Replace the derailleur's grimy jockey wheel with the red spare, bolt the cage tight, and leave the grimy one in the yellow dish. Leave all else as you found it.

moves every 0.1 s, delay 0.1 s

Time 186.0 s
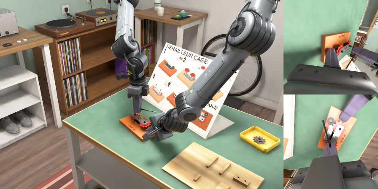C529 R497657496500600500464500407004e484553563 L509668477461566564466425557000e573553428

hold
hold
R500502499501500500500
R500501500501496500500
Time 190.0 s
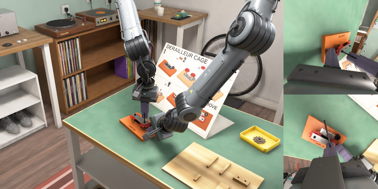C529 R505657486500600500598500479003e482541540 L509668477461566564466425557000e572553428

R500501501500492500500
R500502501501491500500
R500502500501491500500
R500500501500493500500
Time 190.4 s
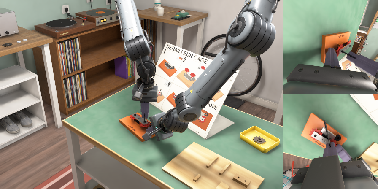C529 R505657486500600500600500492003e482540539 L509668477461566564466425557000e572553428

R500500501500496499500
R500500501500498499500
hold
hold
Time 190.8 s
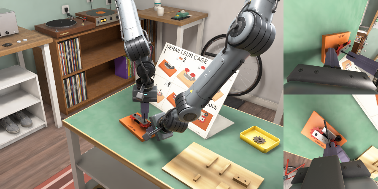C529 R504657486500600500600500497003e482539539 L509668477462566564466425557000e572553428

R501501500
R501502500501502500500
R502502500500512500500
R503502499500524500500
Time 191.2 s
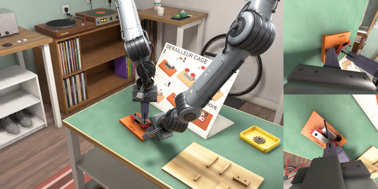C529 R504657486500600500600500496003e482539538 L509668477462566564466425557000e572553428

R504502499500535500500
R504502498500542500500
R504502497500547499500
R504502496500549500500
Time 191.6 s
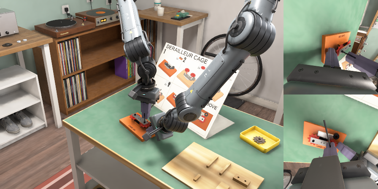C529 R506657486500600500587500451003e484544542 L509668477461566564466425557000e573553428

R503502496500550500500
R503502495500550500500
R502502495500548500500
R501502495500545500500
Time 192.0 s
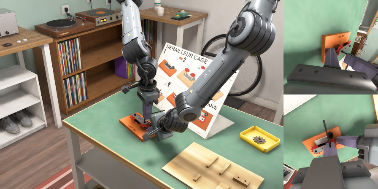C529 R507657484500600500533500406003e488550547 L509668477461566564466425557000e573553428

R500502496500539500500
R500502496500534500500
R499502497500532500500
R499502497501530500500
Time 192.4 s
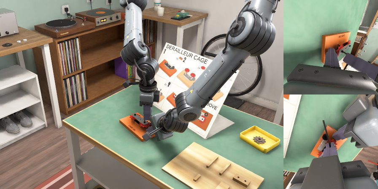C529 R507657483500600500479500402004e493555550 L509668477461566564466425557000e573553428

R499502498501520500500
hold
hold
R500501500500501500500
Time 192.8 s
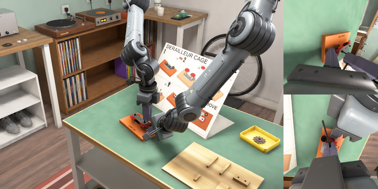C529 R507657482500600500456500410004e495556551 L509668477461566564466425557000e573553428

R500501500500496500500
R500500501501490500500
R501498501501485500500
R500494501500486500500
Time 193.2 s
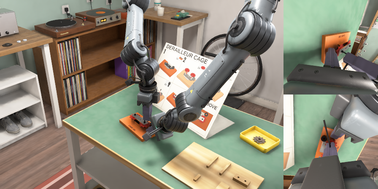C529 R507657482500600500464500407003e494556551 L509668477461566564466425557000e572553428

R500489501498490500500 L500503499
R497489502494490497500 L500501499
R494491503489487494500 L501497497
R491493502483482492500 L503489495
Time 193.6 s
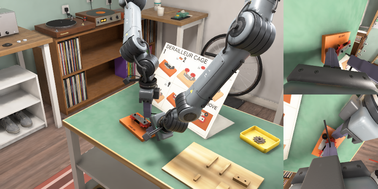C529 R507654483502600496482497402003e490554554 L509668477461566564466425557000e573553428

R490494502477477492500 L504483495500500500520
R488494503473476493500 L504479497
R488494504472476495500 L504477500500500500500
R488493503471478497500 L505476502
